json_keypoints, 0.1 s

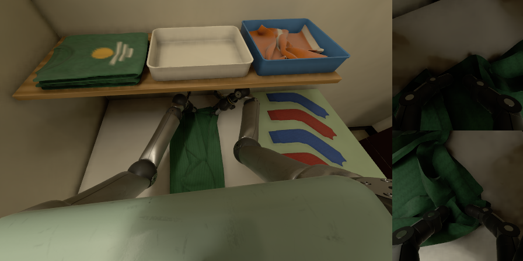R 670 -186 775, 26 46 -85, 89 -45 3, 20, tips 0 -20 145, 23 102 130, 0 18 147, -23 101 130. L 699 -26 771, 50 -19 -85, -46 -88 -7, 12, tips 0 16 145, 23 -102 129, 0 -14 147, -23 -102 130. Base. Head -6 59. Camera 123 -8 1457, 51 -6 -86, -11 -99 0
{"right": {"points": [638.5, -240.7, 876.3, 651.9, -176.5, 773.9, 687.8, -194.6, 775.1], "thumb": [0.0, -20.4, 144.7], "index": [23.0, 102.3, 129.5], "middle": [0.0, 17.6, 146.6], "ring": [-23.0, 101.3, 130.5]}, "left": {"points": [639.8, -2.8, 872.3, 692.0, -39.5, 769.4, 706.6, -11.6, 771.8], "thumb": [0.0, 15.6, 145.2], "index": [23.0, -102.4, 129.2], "middle": [0.0, -13.6, 146.6], "ring": [-23.0, -101.6, 130.2]}, "base": [0.0, 0.0, 0.000], "head": [-0.110, 1.026]}

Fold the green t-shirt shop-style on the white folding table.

{"right": {"points": [636.9, -240.2, 875.6, 654.7, -177.8, 773.4, 683.4, -192.3, 774.6], "thumb": [0.0, -15.4, 144.7], "index": [23.0, 102.5, 129.4], "middle": [0.0, 12.6, 146.7], "ring": [-23.0, 102.6, 129.3]}, "left": {"points": [639.9, -3.2, 870.9, 691.7, -40.3, 767.9, 707.0, -11.3, 770.5], "thumb": [0.0, 17.4, 145.6], "index": [23.0, -102.5, 129.4], "middle": [0.0, -13.7, 147.0], "ring": [-23.0, -102.9, 129.3]}}
